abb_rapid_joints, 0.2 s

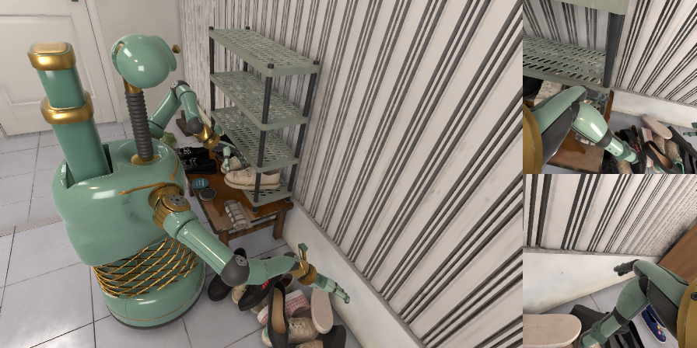R joints 64 68 90 78 23 45 -65, 480 -458 318, 38 -2 -92, 49 -85 22, 81, tips 13 -23 96, 17 101 98, 4 102 98. L joints 132 26 84 132 82 68 -15, 335 -34 568, 15 -74 -66, -83 -46 32, 81, tips 13 13 102, 18 -92 103, 4 -92 104. Torso joints 163. Camera -5 -727 1150, 42 66 -62, 88 -47 9
T_ROB_R: MoveAbsJ [63.5,68.3,89.6,77.6,22.6,44.6,-65.1], vmax, fine, tool0;
T_ROB_R: g_MoveTo 80.6;
T_ROB_R: Set_thumb [12.6,-22.9,96.1];
T_ROB_R: Set_index [17.4,101.3,98.3];
T_ROB_R: Set_middle [3.6,101.6,97.8];
T_ROB_L: MoveAbsJ [132.1,26.5,84.1,131.7,82.0,67.7,-14.9], vmax, fine, tool0;
T_ROB_L: g_MoveTo 80.6;
T_ROB_L: Set_thumb [13.0,13.0,102.1];
T_ROB_L: Set_index [18.0,-91.6,103.0];
T_ROB_L: Set_middle [3.8,-92.1,104.0];
Set_torso [163.4];

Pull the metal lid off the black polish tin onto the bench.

T_ROB_R: MoveAbsJ [64.5,68.4,88.6,77.5,22.9,44.4,-65.2], vmax, fine, tool0;
T_ROB_R: Set_thumb [12.7,-22.6,95.8];
T_ROB_R: Set_index [18.4,103.6,95.7];
T_ROB_R: Set_middle [3.6,101.2,98.3];
T_ROB_L: MoveAbsJ [132.3,26.6,84.1,131.6,82.3,67.7,-15.1], vmax, fine, tool0;
T_ROB_L: Set_thumb [13.1,12.7,102.0];
T_ROB_L: Set_index [17.9,-91.3,103.3];
T_ROB_L: Set_middle [3.8,-92.2,103.9];
Set_torso [137.2];
